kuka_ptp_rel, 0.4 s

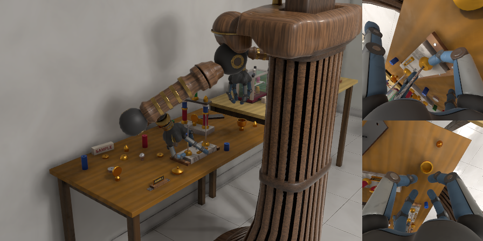R joints 89 69 -99 129 68 -97 -111, 471 -414 914, 0 0 -100, -88 47 0, 45, tips 0 -32 179, 32 0 179, 0 32 179, -32 0 179. L joints 62 63 -118 114 84 -59 -38, 443 76 771, -23 -52 -82, -7 85 -52, 44, tips 0 33 164, 131 0 170, 0 -30 162, -138 0 165. Torso joints 353. Base. Camera -878 1619 1713, 62 -70 -36, -75 -66 -1

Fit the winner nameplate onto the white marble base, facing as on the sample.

R: PTP_REL {A1 -0.31, A2 0.09, A3 0.36, A4 0.17, A5 0.31, A6 -0.27, A7 0.37}
R: GRIP(27.8)
R: SET_thumb({thumb_x 0.0, thumb_y 3.9, thumb_z -0.9})
R: SET_index({index_x -5.3, index_y 0.0, index_z -1.8})
R: SET_middle({middle_x 0.0, middle_y -1.9, middle_z -1.8})
R: SET_ring({ring_x 5.4, ring_y 0.0, ring_z -1.8})
L: PTP_REL {A1 -0.16, A2 2.78, A3 2.10, A4 3.97, A5 0.93, A6 -1.01, A7 3.43}
L: GRIP(49.9)
L: SET_thumb({thumb_x 0.0, thumb_y -1.4, thumb_z -1.4})
L: SET_index({index_x 9.7, index_y 0.0, index_z -7.6})
L: SET_middle({middle_x 0.0, middle_y -1.1, middle_z 0.1})
L: SET_ring({ring_x -6.0, ring_y -0.1, ring_z -5.0})
